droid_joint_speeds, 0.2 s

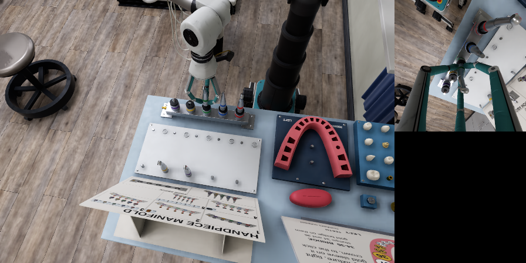R joints 47 69 -64 134 67 -89 60, 417 -288 101, 3 0 -100, 100 2 3, 15, tips 0 -12 199, 13 8 199, -12 8 199. Torso joints 489. Base. Camera 905 -146 868, -42 -17 -89, -22 97 -8

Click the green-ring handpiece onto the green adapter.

[-0.07, 0.02, -0.03, 0.00, -0.10, 0.08, 0.00, 1.00, 0.000, 0.000, 0.000, 0.000, 0.000, 0.000, 0.000, 0.000, 0.000, 0.000, 0.000, 0.000, 0.00]
